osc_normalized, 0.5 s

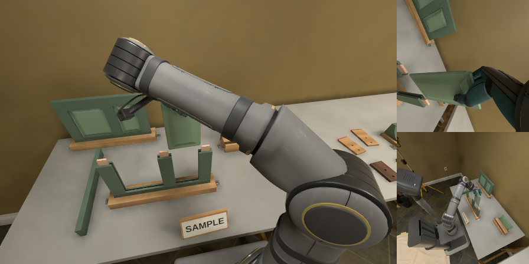R 419 111 382, 2 -49 -87, 100 2 1, 9, tips 12 28 105, 17 50 105, 4 50 106. Base. Camera 27 138 663, 73 -13 -67, -18 -98 0

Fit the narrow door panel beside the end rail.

[-0.006, 0.004, -0.104, -0.001, 0.001, -0.012, 1.00, 0.000, 0.000, 0.000, 0.000, 0.000, 0.000, 0.000, 0.000, 0.000, 0.000, 0.000, 0.000]
